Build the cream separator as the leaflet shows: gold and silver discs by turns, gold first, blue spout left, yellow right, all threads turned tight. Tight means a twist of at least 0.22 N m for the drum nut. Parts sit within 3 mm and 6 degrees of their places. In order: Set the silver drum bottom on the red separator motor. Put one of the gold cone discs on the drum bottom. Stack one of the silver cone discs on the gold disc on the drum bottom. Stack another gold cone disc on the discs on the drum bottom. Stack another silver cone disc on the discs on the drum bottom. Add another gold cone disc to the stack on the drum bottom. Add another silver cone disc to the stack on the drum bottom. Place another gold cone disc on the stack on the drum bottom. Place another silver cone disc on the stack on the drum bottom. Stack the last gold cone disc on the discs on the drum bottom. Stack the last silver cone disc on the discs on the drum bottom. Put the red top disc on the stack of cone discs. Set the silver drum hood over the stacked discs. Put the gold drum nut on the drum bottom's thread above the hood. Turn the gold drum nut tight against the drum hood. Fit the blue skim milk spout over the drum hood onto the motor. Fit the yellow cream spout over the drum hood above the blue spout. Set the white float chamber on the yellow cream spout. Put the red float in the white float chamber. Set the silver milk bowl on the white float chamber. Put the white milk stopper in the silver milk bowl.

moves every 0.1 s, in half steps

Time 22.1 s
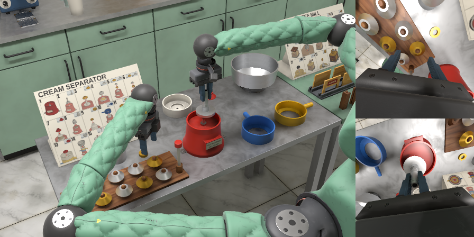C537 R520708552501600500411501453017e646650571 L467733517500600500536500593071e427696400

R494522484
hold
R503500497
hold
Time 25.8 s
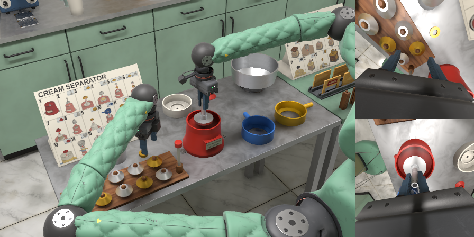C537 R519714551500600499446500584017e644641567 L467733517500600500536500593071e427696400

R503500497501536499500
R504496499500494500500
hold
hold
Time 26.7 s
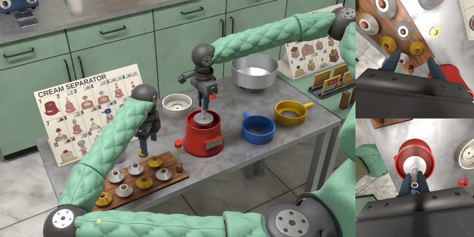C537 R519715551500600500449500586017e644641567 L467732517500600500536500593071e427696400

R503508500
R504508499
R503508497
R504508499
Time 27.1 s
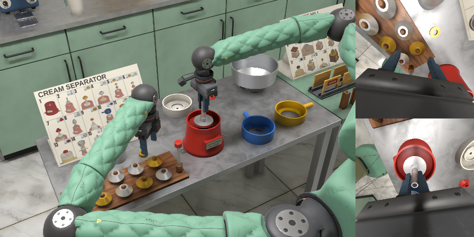C537 R519717551500600500449500586017e643643568 L467733517500600500536500593071e427696400

hold
R503498500
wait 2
R504498499500500500523
hold
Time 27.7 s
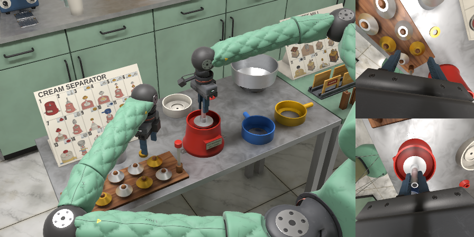C537 R519718551500600500449500586017e643643568 L467733517500600500536500593071e427696400

hold
hold
hold
hold
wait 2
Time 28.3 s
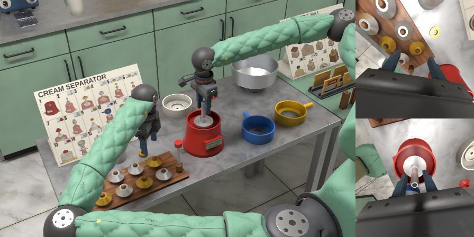C537 R519718551500600500449501586040e643643568 L467733517500600500536500593071e427696400

R501486499 L506508500
R501472501e490494495 L510520502
R504452507e495486491 L514538506
R505436517 L517550507
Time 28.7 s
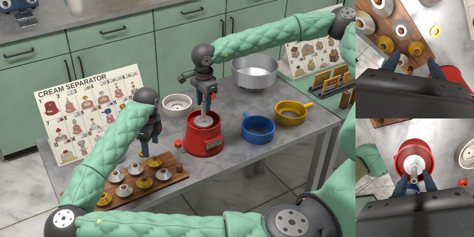C537 R519713551500600500449501586040e644640566 L469737518500600500536500593071e427697400

R508440539 L515546505
R512452562501500501510 L512532505
R516480585 L508512503
R518502602
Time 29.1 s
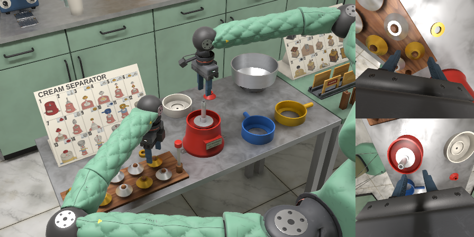C537 R520703563500600500449500586044e648640567 L471745519500600500536500593071e427700402

R519524606e499538520
R517534600e495540518
R516540599e493544519
R517546597e489550521
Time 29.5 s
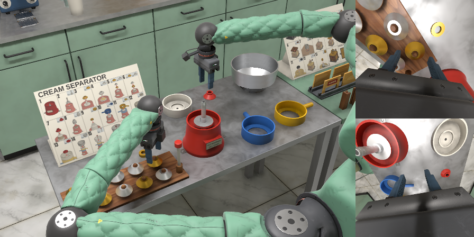C537 R524710585500600500449500586050e650647571 L471745519500600500536500593071e427700401

R519548596e486552520 L501496499
R517552594e485554519
R516552590e481554517
R517556592e476554516
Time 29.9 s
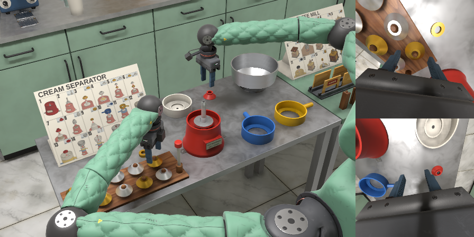C537 R527722606500600500449500586050e650656574 L471745519500600500536500593071e427700401

R516556590
R515560589
R514564584
R515568580
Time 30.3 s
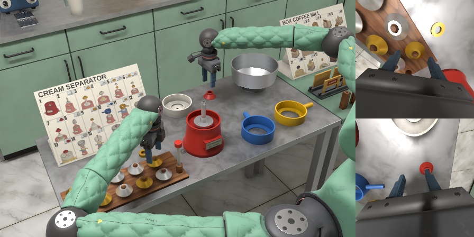C537 R530735625500600500449500586050e647665577 L471745519500600500536500593071e427700401

R513566566
R510558547
R506544527
R504528510
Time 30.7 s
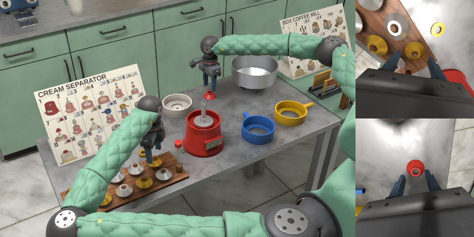C537 R531748636500600500449500586050e644674579 L471745519500600500536500593071e427700401

hold
R504500499
hold
hold
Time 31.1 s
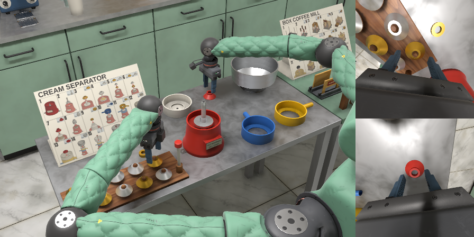C537 R532750636500600500449500586050e645675579 L471745519500600500536500593071e427700401

L503506500501500499500
L501516501
L501530501
L503538500
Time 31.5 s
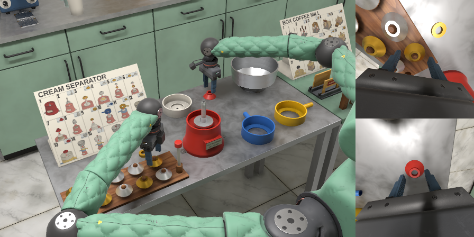C537 R531750636500600500449500586050e644675579 L471749519501600500536499593071e427702401

L503532500
L501518499
L503506500
hold
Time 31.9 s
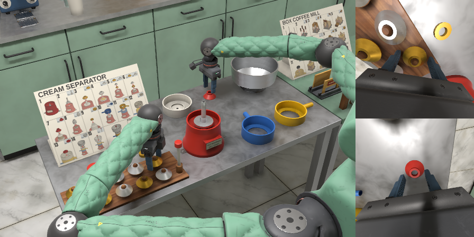C537 R531750636500600500449500586050e645675579 L471754519500600500536499593071e427704401

hold
L501494499501500501460
L501496499500500500460
L501496499500500500460
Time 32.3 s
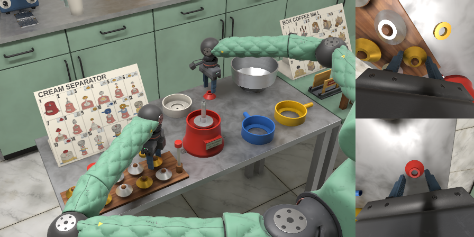C537 R531750636500600500449500586050e644675579 L471754519500600501536499593058e427704400

L503496500500500500490
L504496499500500500490
L501496499500500500490
L501496499
hold
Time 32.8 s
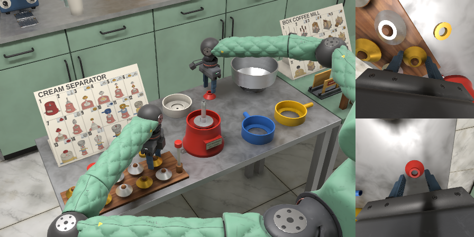C537 R531750636500600500449500586050e644675579 L471754519500600501536499593058e427704400

hold
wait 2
L501486499
L503472500
L508450503e500482518
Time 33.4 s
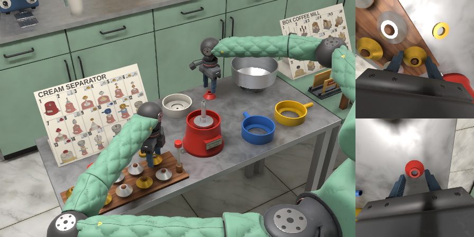C537 R531750636500600500449500586050e644675579 L471751519501600501536499593058e427703401

L518432508
L536416519
L551410530
L560408537
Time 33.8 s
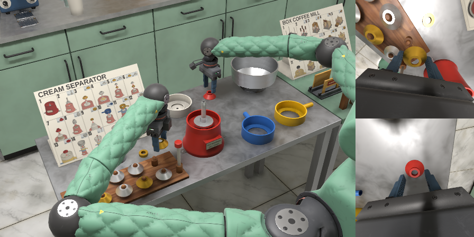C537 R532750636500600500449500586050e645675579 L478734524500600501536499593058e427697408

L564416539e514466579
L570418542e518462583
L571422544
L572424545
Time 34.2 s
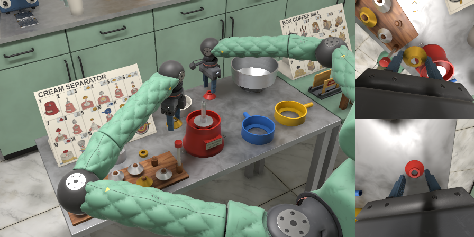C537 R531750636500600500449500586050e644675579 L493717534500600501536499593058e431689424

L575426545
L577434547
L578436548e539462589
L578450548e541444576
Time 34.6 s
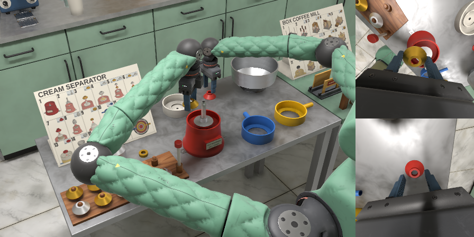C537 R531750636500600500449500586050e644675579 L508704544500600500536500593058e437680441

L573470542e539448565
L555500531e529482554
L537526521e516512539
L519534510
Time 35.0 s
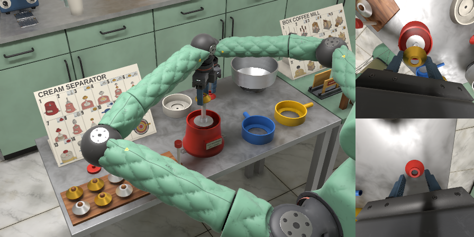C537 R532750636500600500449500586050e644675579 L519706550500600500536500593058e443673451

L508524503
L503512500
hold
hold
hold
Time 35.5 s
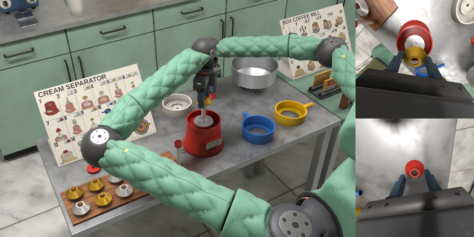C537 R532750636500600500449500586050e645675579 L519709550500600501536499593058e443675452

hold
R501498499
hold
L501498499
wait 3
L501506499
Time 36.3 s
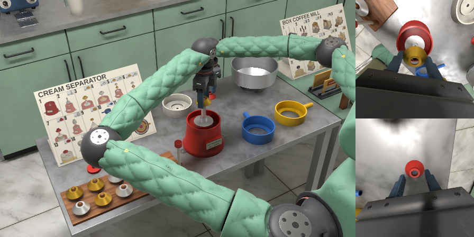C537 R531750636500600500449500586050e644675579 L519709551500600501536499593058e443675452

L501516499
L503524497
L503526497
L503534500
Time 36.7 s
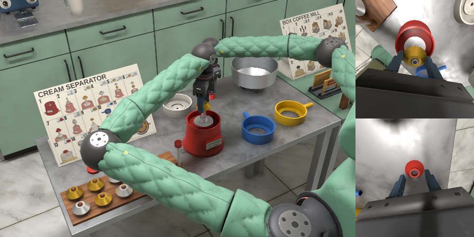C537 R531750636500600500449500586050e644675579 L519715550500600501536499593058e443678451

L503544500
L501552499
L503556497
L501542499
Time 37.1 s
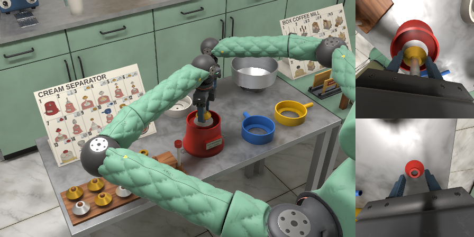C537 R531750636500600500449500586050e644675579 L519726551500600501536499593058e442683451

L501526499
L503508497
L503500497
hold
hold
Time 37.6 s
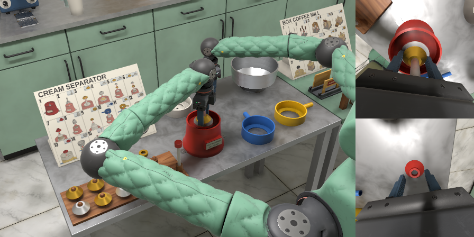C537 R531750636500600500449500586050e644675579 L519729550500600501536499593058e441685451

L503498500500500500512
hold
hold
hold
hold
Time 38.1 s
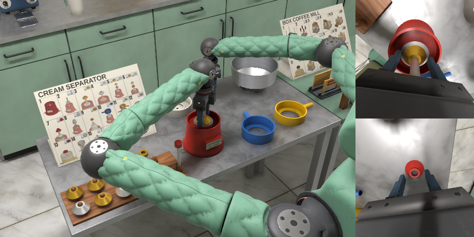C537 R531750636500600500449500586050e644675579 L519729551501600501536499593070e441685451

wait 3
L501486499
L501470499
L500448497500506500500e508480509
L499426493500514500500e508472506
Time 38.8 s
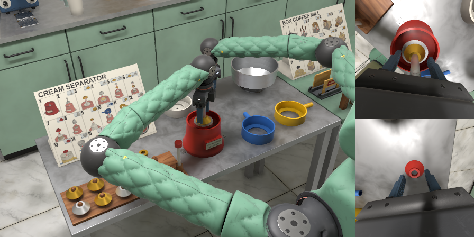C537 R531750636500600500449500586050e644675579 L518724550501600500538499593070e442683451

L492406485501526501500e504466496
L484396476501540501500
L471400462500556500500
L462412448499566501500e485482460
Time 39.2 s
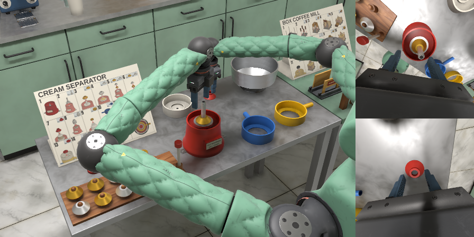C537 R531750636500600500449500586050e644675579 L515703546500600501562499578070e441675446

L450432435499570501500e480470435
L442446423500572500500e475480421
L437466414500572500500e470504412
L434482411499574501500e473500404
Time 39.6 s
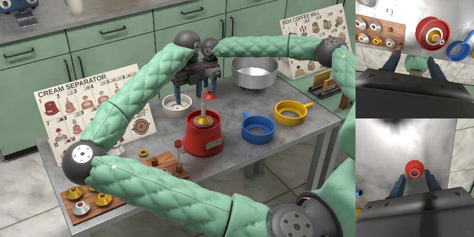C537 R531750636500600500449500586050e644675579 L503692530500600501593499537070e435671429

L433496413499574501500e474510402
L435510416500572500500e474532405
L439532420500572500500
L445552426499570501500
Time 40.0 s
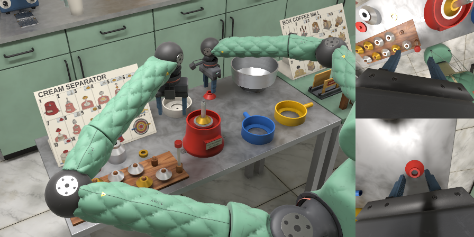C537 R531750636500600500449500586050e644675579 L488695513501600501599500485070e430675406

L455574441499564501500
L469588456500554500500
L482602471500540500500e494550460
L491606484500524500500e496544474
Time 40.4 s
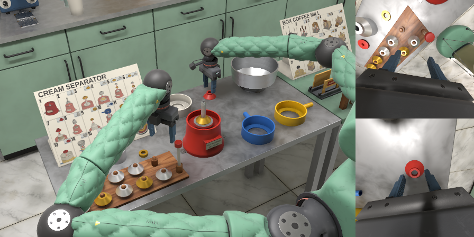C537 R531750636500600500449500586050e644676579 L480714503501600501585500448070e427687392

L499606493500510500500e498538489
L502606496e499536496
L501594499
L503580500
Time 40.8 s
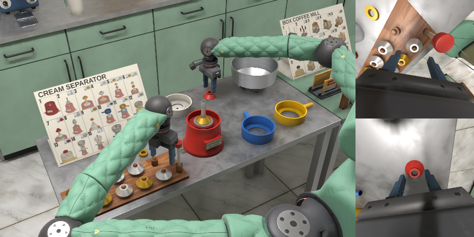C537 R531750636500600500449500586050e644676579 L480736502501600500583500444070e427694388

L504556499
L504532499
L501512499
hold
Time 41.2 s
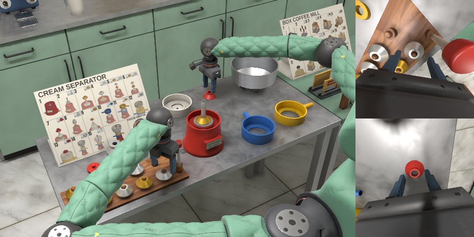C537 R531750636500600500449500586050e644676579 L480745502501600501583500444070e426697387

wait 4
L503494500
hold
L503496500
hold
hold
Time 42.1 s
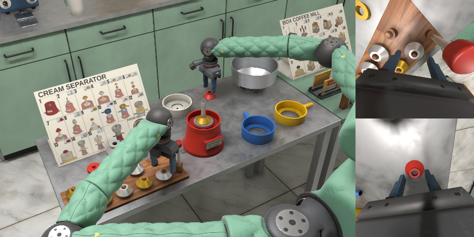C537 R531750636500600500449500586050e644676579 L480745502501600501583500444070e426697387

L503506500
L501516499499502501500
L501530499
L501536499
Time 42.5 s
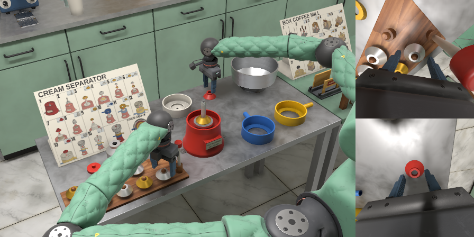C537 R531750636500600500449500586050e644676579 L480750502500600500582500443070e426699388

L503532500
L503520500
L503506500
L501500499
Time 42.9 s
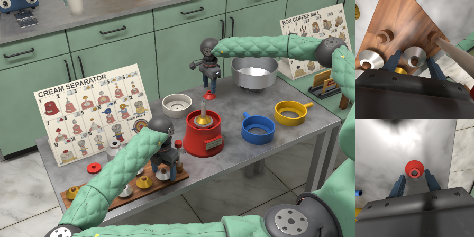C537 R531750636500600500449500586050e644676579 L480754502500600500582500443070e426700388

hold
L501496499501500501460
L503496500501500501460
L503496500500500500460
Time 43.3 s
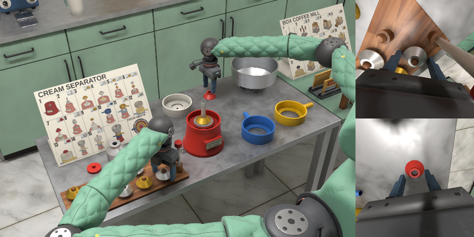C537 R531750636500600500449500586050e644676579 L480754502500600500582500443059e426701388

L503496500500500500460
L501496499500500500490
L503496497500500500490
L503496497500500500490
hold
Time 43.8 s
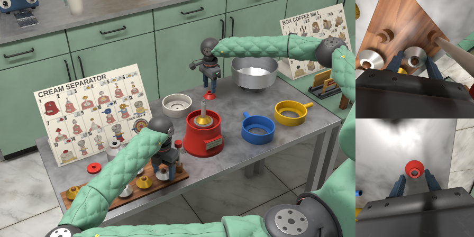C537 R531750636500600500449500586050e644676579 L480754502500600500582500443059e426701387

hold
L503498500
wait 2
L503486500
L503472500
L503450500e501482513
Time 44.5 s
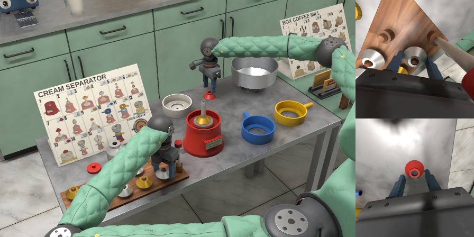C537 R531750636500600500449500586050e644676579 L480752502500600500582500443059e426700388

L501432499e501478513
L503410500e502470517
Re479510497 L505398503
L511390509
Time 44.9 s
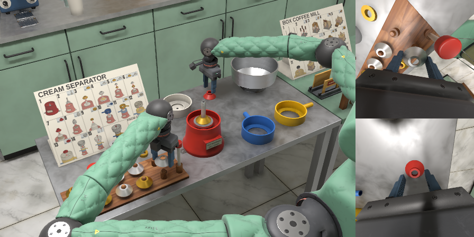C537 R532750636500600500449500586050e644675579 L480735502500600500582500443059e427693389

L519392518
L529402530
L537408545
L549424558
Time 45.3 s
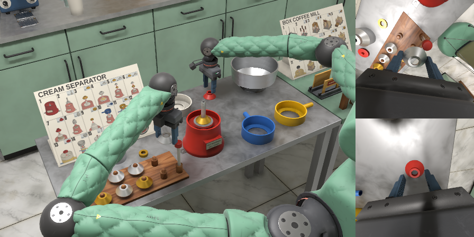C537 R531750636500600500449500586050e644675579 L485714509500600500582500443059e427685400

L557440567
L562458573e522470609
L568470579e526472611
L570482582e530478612
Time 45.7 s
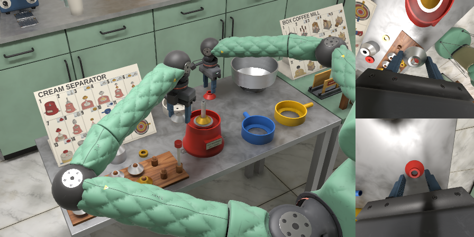C537 R531750636500600500449500586050e644675579 L498705524500600500582500443059e432678421

L569490580
L570496582
L569500580
L561508571
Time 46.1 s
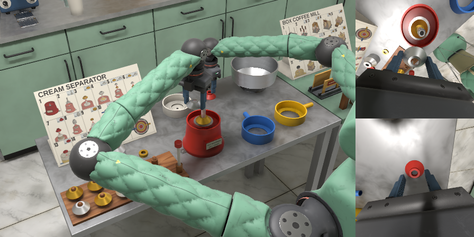C537 R531750636500600500449500586050e644675579 L511704542500600500582500443059e439675442

L551514557e533504573
L531516534e522504545
L517516517e511512528
hold
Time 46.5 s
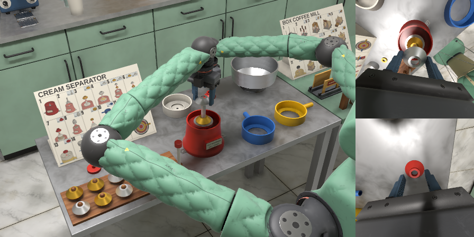C537 R531750636500600500449500586050e644674579 L519708550500600500582500443059e443675452

hold
L501498499
hold
hold
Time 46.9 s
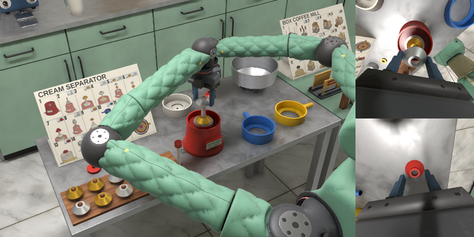C537 R532750636500600500449500586050e644674579 L519709551500600500582500443059e443675452

hold
L503506500
L503516500
L503524500
L501526499
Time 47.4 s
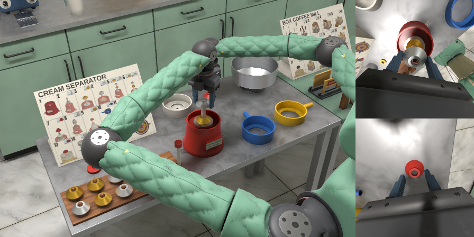C537 R531750636500600500449500586050e644675579 L519712551500600500582500443059e443677452

L503534497
L503544497
L501554499
L501556499
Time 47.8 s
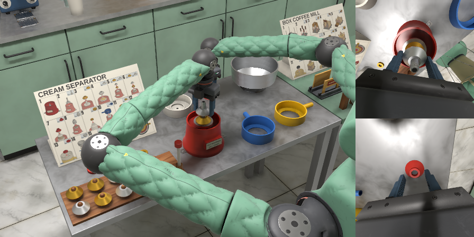C537 R531750636500600500449500586050e644675579 L519722551500600500582500443059e442682452

L501542499
L504526499
L504508499
hold
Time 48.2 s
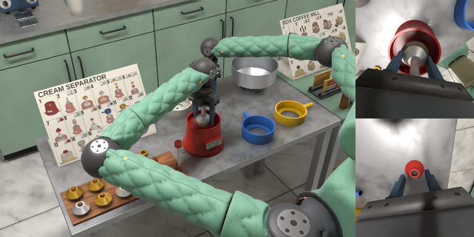C537 R531750636500600500449500586050e644674579 L519728551500600500582500443059e441685452

hold
L501498499500500500511
hold
hold
